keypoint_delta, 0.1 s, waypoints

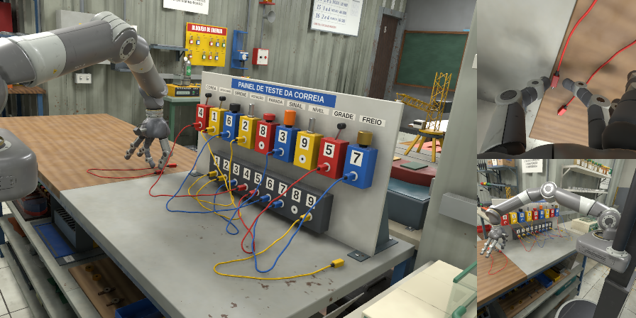R -270 424 1379, 7 100 1, -84 5 55, 22, tips 0 -24 176, 30 124 157, 0 22 178, -30 122 159. Base. Camera 467, 2 27 96, 100 -9 0

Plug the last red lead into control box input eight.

R500508500505499500495500501t500500500i500500500m500501500r500503497 B500500500
